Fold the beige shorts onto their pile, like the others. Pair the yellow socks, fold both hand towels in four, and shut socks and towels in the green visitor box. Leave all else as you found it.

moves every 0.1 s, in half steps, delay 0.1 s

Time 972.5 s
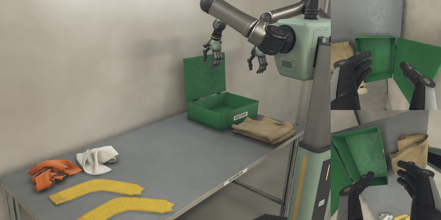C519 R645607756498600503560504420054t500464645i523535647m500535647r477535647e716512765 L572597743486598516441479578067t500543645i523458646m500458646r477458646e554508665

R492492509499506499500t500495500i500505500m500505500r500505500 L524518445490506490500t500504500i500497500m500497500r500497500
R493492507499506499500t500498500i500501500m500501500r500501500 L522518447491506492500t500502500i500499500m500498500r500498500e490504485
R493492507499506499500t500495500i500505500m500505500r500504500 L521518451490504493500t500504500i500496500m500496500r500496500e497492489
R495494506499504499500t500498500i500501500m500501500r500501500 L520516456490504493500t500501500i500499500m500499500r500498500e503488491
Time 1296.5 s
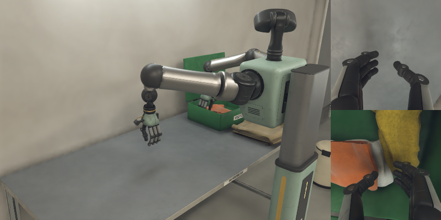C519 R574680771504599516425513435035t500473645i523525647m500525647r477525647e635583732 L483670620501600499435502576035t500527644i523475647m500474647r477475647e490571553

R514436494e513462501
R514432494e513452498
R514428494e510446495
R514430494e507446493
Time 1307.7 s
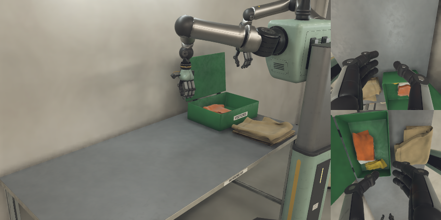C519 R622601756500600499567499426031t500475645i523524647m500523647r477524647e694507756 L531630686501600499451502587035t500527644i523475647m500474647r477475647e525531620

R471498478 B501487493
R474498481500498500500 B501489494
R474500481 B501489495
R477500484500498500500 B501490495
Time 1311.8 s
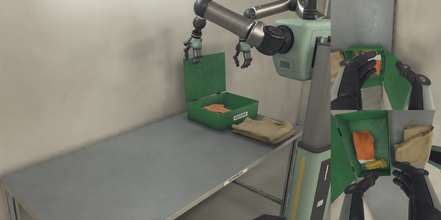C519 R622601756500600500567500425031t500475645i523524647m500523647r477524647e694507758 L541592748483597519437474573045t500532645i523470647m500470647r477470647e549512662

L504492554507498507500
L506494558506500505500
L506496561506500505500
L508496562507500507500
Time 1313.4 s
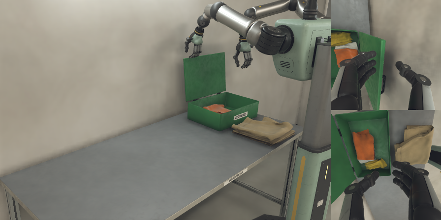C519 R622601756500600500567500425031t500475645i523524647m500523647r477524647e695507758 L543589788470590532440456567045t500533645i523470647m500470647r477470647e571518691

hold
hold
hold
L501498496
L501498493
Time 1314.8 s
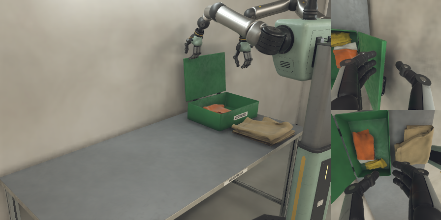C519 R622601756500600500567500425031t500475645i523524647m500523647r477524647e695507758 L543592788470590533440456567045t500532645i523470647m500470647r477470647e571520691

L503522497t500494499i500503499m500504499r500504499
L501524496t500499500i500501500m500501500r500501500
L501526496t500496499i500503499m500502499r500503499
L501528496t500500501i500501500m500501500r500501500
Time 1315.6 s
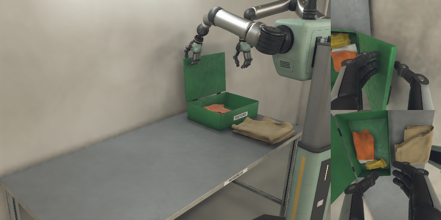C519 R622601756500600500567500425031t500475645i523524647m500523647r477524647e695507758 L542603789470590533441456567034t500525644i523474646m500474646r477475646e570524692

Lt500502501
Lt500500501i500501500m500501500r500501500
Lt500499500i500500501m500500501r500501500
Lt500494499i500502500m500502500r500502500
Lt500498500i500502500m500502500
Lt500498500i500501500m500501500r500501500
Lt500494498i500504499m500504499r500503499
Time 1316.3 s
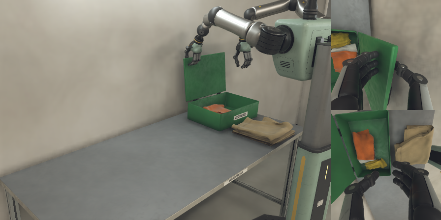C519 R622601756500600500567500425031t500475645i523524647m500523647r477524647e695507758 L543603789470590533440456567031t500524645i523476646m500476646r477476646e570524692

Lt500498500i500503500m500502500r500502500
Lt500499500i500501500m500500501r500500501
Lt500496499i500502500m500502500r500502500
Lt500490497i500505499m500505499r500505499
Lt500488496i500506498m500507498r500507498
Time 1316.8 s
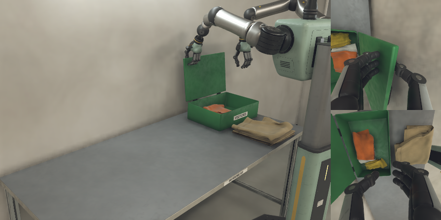C519 R622601756500600500567500425031t500475645i523524647m500523647r477524647e695507758 L543603788470590533440456567023t500519644i523479646m500478646r477478646e570524692

Lt500495499i500503499m500503499r500504499
Lt500498500
Lt500500501i500502500r500502500
Lt500500501i500501500m500501500
Lt500501500r500501500
L501498496i500500501m500499500
L504498493501500499500i500500501
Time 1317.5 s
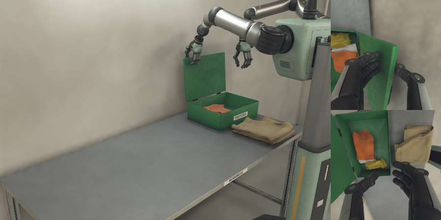C519 R622601756500600500567500425031t500475645i523524647m500523647r477524647e695507758 L543603788470590532440456567022t500519644i523480646m500479646r477479646e570524692

L508498488i500500499r500501500
L512496484t500499500i500500499m500501500r500501500
L515494481m500502500r500499500
L516494480t500502501i500500501m500500501r500501500
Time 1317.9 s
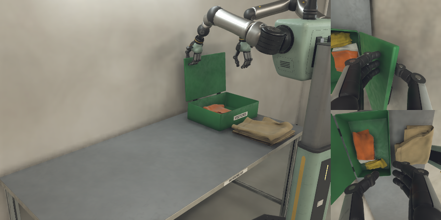C519 R622601756500600499567500425031t500475645i523524647m500523647r477524647e695507758 L544602787471590533440456567023t500520644i523480646m500479646r477479646e567523689

L518494478t500501501i500499501
L518494478t500502501i500501501m500501501
L519494480i500501500
L519496477m500502500r500501500
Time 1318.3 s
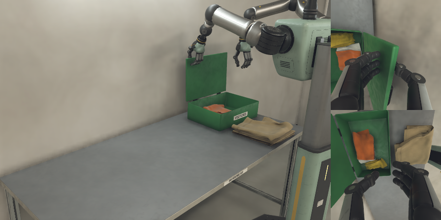C519 R622601756500600500567500425031t500475645i523524647m500523647r477524647e695507758 L548602783471590533440456567024t500521645i523479647m500479647r477480646e564521686

L518496478
L516496480501500501500
L518498481
L518498481501500501500t500499500i500501500
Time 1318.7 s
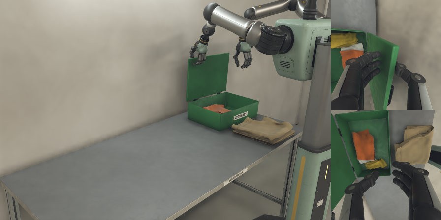C519 R622601756500600500567500425031t500475645i523524647m500523647r477524647e695507758 L551601779470589533440455567024t500522645i523480647m500480647r477481646e562519683

L516498483501500501500
L515500481503500503500
L518500481t500498499
L518500481503500503500i500501500m500501499r500501500
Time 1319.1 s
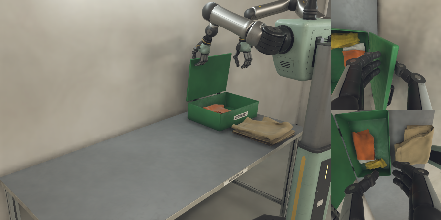C519 R622601756500600500567500425031t500475645i523524647m500523647r477524647e695507758 L554602775469589535441453566023t500521645i523481647m500480647r477481646e560518681

L516500480504500501500
L516500480504500501500t500499500m500501500
L516500480503500503500
L518502478503500503500
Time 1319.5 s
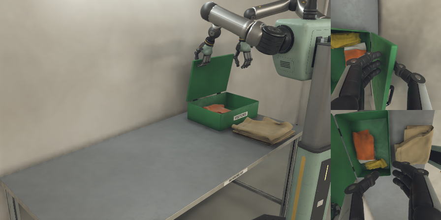C519 R622601756500600500567500425031t500475645i523524647m500523647r477524647e695507758 L558602771468587537442451565021t500520645i523482647m500481646r477481646e557518678

L519502480503500503500e498496496
L519504480503500503500e501494499
L521504478503500503500
L521504478503500503500i500501500m500501500r500501500
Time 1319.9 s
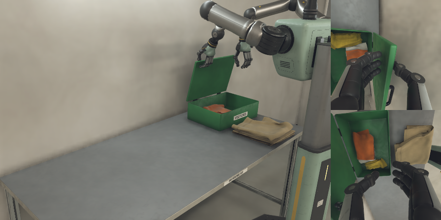C519 R622601756500600500567500425031t500475645i523524647m500523647r477524647e695507758 L561603767466586539443448564021t500520645i523482647m500481647r477481646e557516676

L519504480504500504500
L518506478504500504500
L518506478503500503500
L519506480503500503500t500499500
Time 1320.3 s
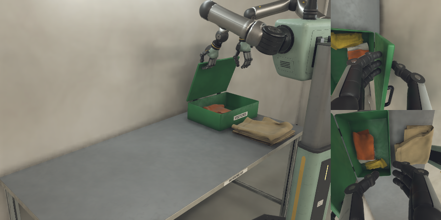C519 R622601756500600500567500425031t500475645i523524647m500523647r477524647e694507758 L565605763464583541444445562020t500520645i523482647m500482647r477482646e556516675

L519508480503500503500
L519508480504500504500
L518508478504500504500
L519508480504500504500
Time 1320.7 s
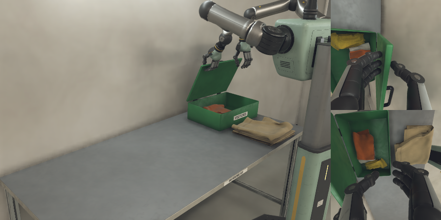C519 R622601756500600500567500425031t500475645i523524647m500523647r477524647e694507758 L568606759462581544446442561019t500519645i523482646m500482647r477482646e556517675

L519510480504500504500
L519510480503500503500i500501500m500501500r500501500
L518510478503500503500
L518510481504500504500
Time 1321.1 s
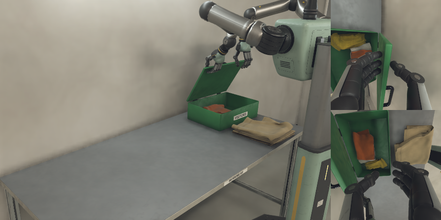C519 R622601756500600500567500425031t500475645i523524647m500523647r477524647e694507758 L572609755460579546447439559019t500519645i523483647m500482647r477482646e556518676

L518512481504500504500
L518512481504500504500t500499500r500501500
L516512483504500504500
L515512484503500503500
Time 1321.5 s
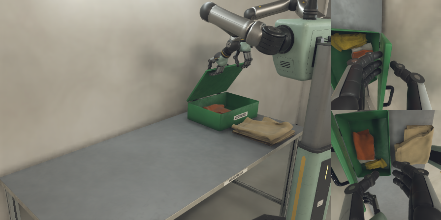C519 R622601756500600500567500425031t500475645i523524647m500523647r477524647e694507758 L575612751457576548449435557018t500519645i523483647m500483647r477482647e558519679

L514510483503500503500e509502511
L516512483504500504500m500501500r500501500e512502514
L516514483504500504500e519498518
L518516481504500504500e520496519
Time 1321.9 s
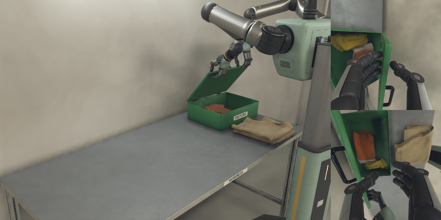C519 R622601756500600500567500425031t500475645i523524647m500523647r477524647e694507758 L578615748456574551451433555018t500518645i523483647m500483647r477483647e560519682

L516514483504500504500r500502500e522496521
L516516483503500503500e523500522
L516518483503500503500e523504522
L515516484504500504500
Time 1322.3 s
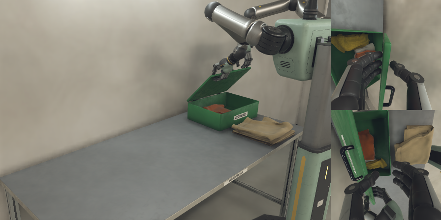C519 R622601756500600500567500425031t500475645i523524647m500523647r477524647e694507758 L581618745454571553453430553017t500518645i523483647m500483647r477483647e566518686

L514514485i500501500
L514512485504500501500e523502519
L512512487504500501500r500502499e530496520
L510508490503500503500e527496518
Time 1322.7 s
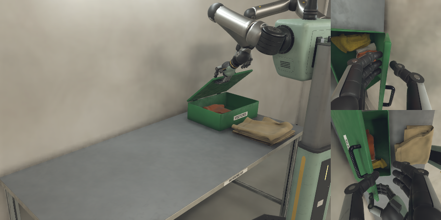C519 R622601756500600500567500425031t500475645i523524647m500523647r477524647e694507758 L584622742452569555454427551017t500518645i523484647m500483647r477483647e571519691

L508506491503500503500e525496515
L505504494503500503500e522494512
Le513496507
hold
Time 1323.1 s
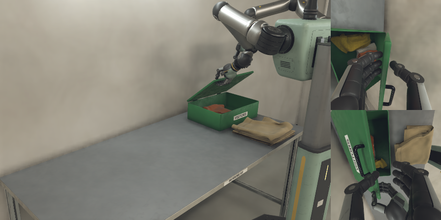C519 R622601756500600500567500425031t500475645i523524647m500523647r477524647e694507758 L585623741451567556456425550017t500518645i523484647m500483647r477484647e576518694

hold
Lr500502499
Ri500499500r500499500
R499500501499500499500
R493500507497500497500 Lr500502500
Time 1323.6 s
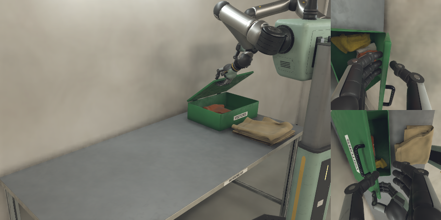C519 R622601756500600499567500426031t500475645i523523647m500523647r477523647e694507758 L585623741451567556456425550017t500518645i523484647m500483647r477484646e577517694

R488502513497500497500 L500498497
R482506519496500496500t500501500m500499500 Lr500503500
R478508526496500496500
R474508531496500496500
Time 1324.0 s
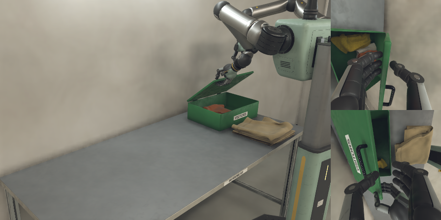C519 R619602760503600496567495426030t500475645i523523646m500523647r477523647e688509757 L585623741451567556456425550017t500518645i523484647m500483647r477484647e576517694

R473508532494500495500
R473510532494500495500
R473512532496500496500i500499500r500499500
R474512531497500494500
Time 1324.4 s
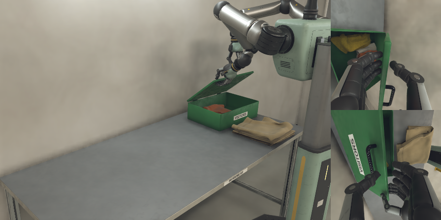C519 R613605767507599491566489426029t500476645i523523646m500522647r477523647e677513753 L585623741451567556456425550017t500518645i523484647m500483647r477484647e576517694

R477512528497500494500
R481512523496500496500t500501500i500499500m500499500 Lr500503499
R488514516496500496500
R493512510
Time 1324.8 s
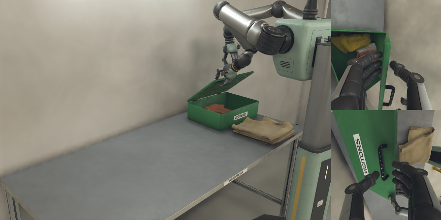C519 R608608773511599488566484426028t500476645i523522646m500522647r477522646e666519747 L584623741451567556456425550017t500518645i523484647m500483647r477484647e577517694

R499516501
R504518496500500500500
R507518496
R507514496 Lr500502498
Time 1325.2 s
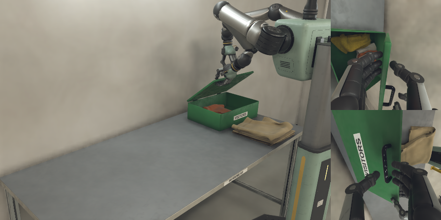C519 R607611774511598487566483427027t500477645i523521646m500521647r477522646e665521747 L584623741451567556456425550017t500518645i523484647m500483647r477484647e576517694

R504508496
hold
hold
hold
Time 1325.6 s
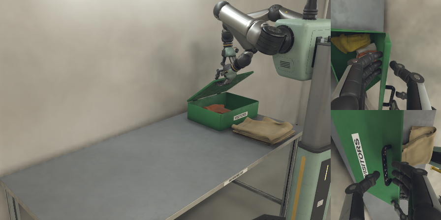C519 R607613774511598487566483427027t500477645i523521646m500521647r477522646e665522748 L584623741451567556456425550017t500518645i523484647m500483647r477484646e576517694

Lr500503500
hold
R504498496 L503498497
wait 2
R506504497
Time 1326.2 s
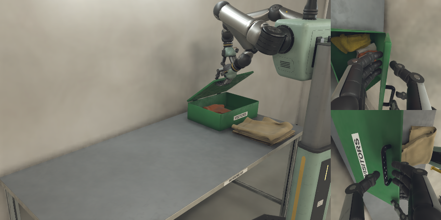C519 R607613774511598487566483427027t500477645i523521646m500521647r477522646e665522748 L584623741451567556456425550017t500518645i523484647m500483647r477484647e577517694

R507510496r500499500
R505514494
R505518494
R507518496
